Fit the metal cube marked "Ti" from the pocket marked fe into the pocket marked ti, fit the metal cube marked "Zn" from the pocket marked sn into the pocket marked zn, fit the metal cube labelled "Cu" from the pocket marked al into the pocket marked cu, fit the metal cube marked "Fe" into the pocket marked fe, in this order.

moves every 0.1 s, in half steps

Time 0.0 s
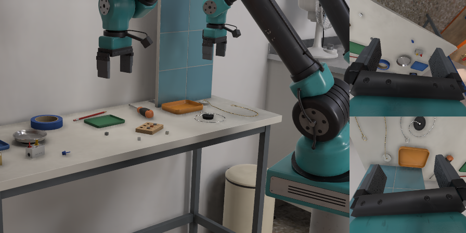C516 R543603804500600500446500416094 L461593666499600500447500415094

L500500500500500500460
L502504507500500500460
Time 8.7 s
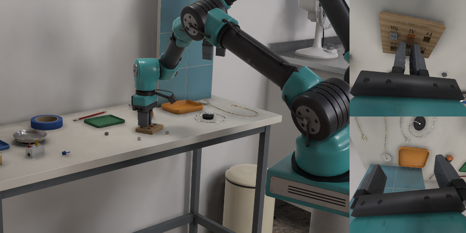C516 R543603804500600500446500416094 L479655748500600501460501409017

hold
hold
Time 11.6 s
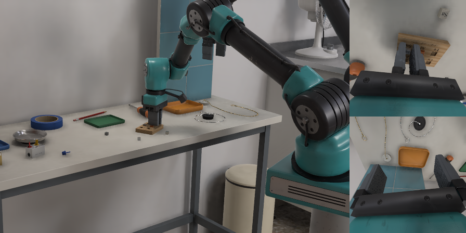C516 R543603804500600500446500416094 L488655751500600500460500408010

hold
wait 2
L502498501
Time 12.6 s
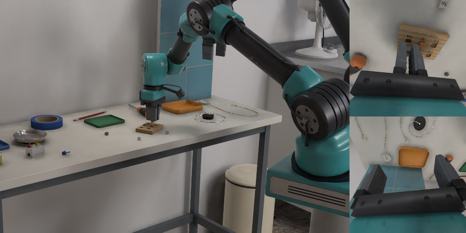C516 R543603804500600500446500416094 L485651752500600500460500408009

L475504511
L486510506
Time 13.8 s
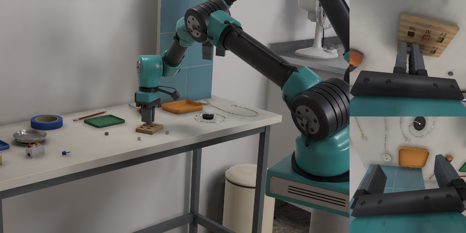C516 R543603804500600500446500416094 L481654754500600500461500408009

L500506500
hold
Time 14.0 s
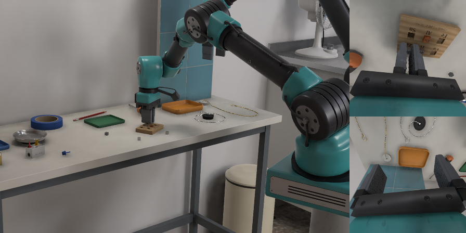C516 R543603804500600500446500416094 L481654754500600500461500408009

hold
L500502500
L500504500
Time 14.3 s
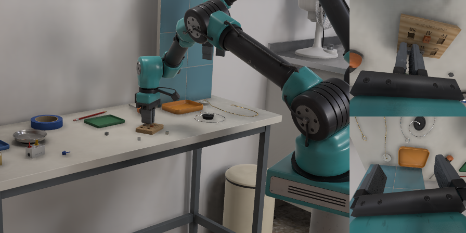C516 R543603804500600500446500416094 L481655754500600500461500408009

L500504500
L500502500500500500510
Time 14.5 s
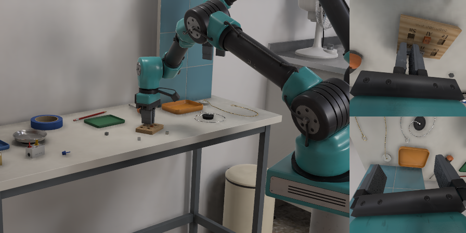C516 R543603804500600500446500416094 L481655754500600500461500408009

L500502500500500500507
hold
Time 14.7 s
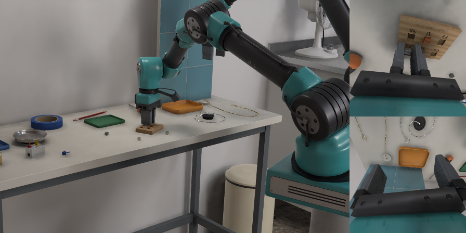C516 R543603804500600500446500416094 L481655754500600500461500408016

hold
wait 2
L500496500
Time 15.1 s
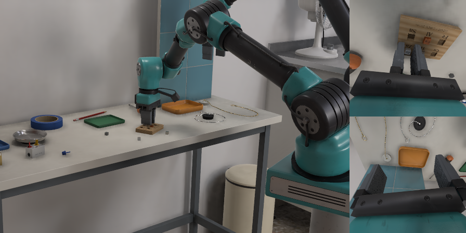C516 R543603804500600500446500416094 L481655754500600500461500408016

L500492500
L500488500
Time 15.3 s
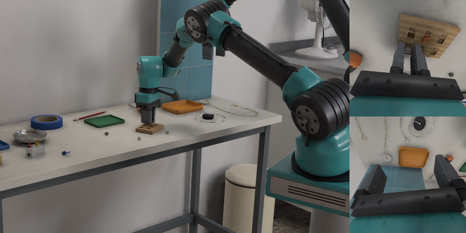C516 R543603804500600500446500416094 L481654754500600500461500408016

L501486498
L505486491
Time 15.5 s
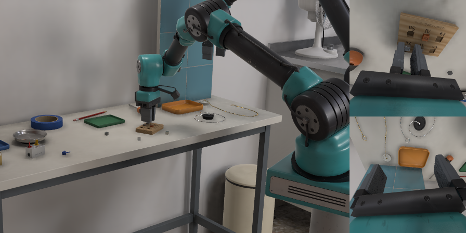C516 R543603804500600500446500416094 L482652753500600500461500408016

L511490480
L514494471500502500500
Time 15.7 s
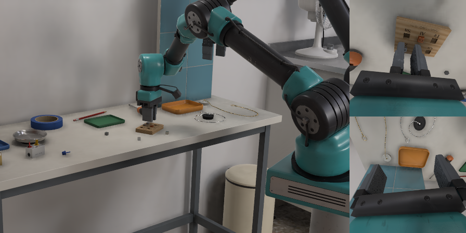C516 R543603804500600500446500416094 L483652751500600500460500408016

L514496463
L512502468
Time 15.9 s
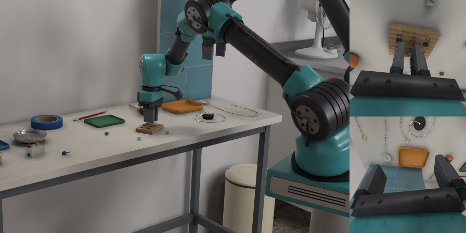C516 R543603804500600500446500416094 L485651747500600500460500408016

L509504480
L505504491
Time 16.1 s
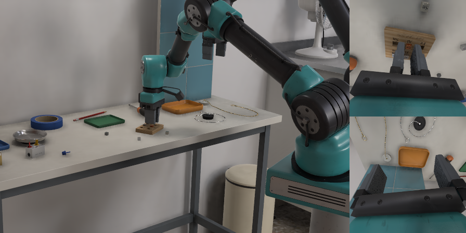C516 R543603804500600500446500416094 L485652745500600500460500408016

hold
hold
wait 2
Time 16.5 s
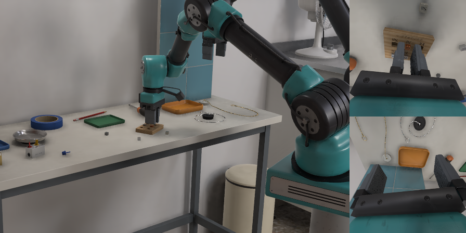C516 R543603804500600500446500416094 L485652745500600500460500408016

L500508500
L500514500500498500500
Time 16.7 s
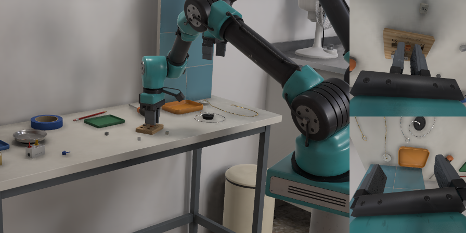C516 R543603804500600500446500416094 L486653745500600500460500408016

L500514500
L500510500
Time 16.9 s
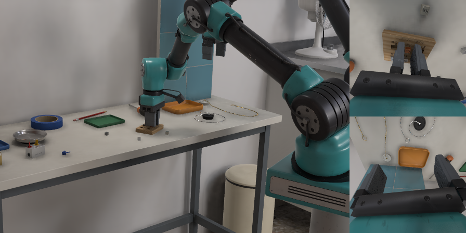C516 R543603804500600500446500416094 L486654745500600500461500408016

L498508499
L500506500
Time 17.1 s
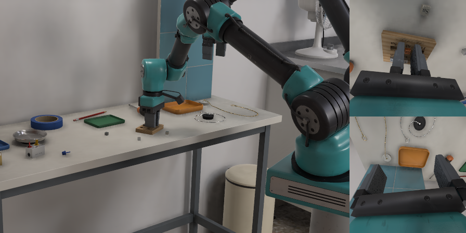C516 R543603804500600500446500416094 L485655745500600500461500408016

hold
hold
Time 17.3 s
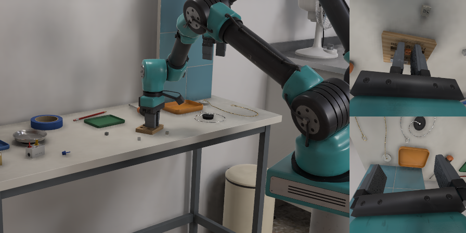C516 R543603804500600500446500416094 L485655745500600500461500408016

L500500500500500500484
hold
